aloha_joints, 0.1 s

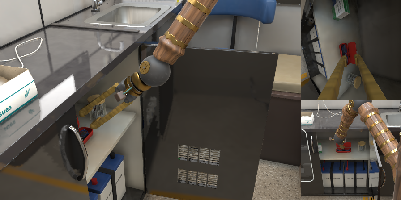R joints -29 58 87 63 -24 47, 1116 472 132, 76 1 -65, 65 1 76, 35. Camera 584 1310 730, 30 -82 -48, -94 -33 -2
[-0.503, 1.019, 1.517, 1.108, -0.411, 0.828, 0.25]

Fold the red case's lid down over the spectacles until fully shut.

[-0.507, 1.027, 1.510, 1.082, -0.444, 0.870, 0.25]
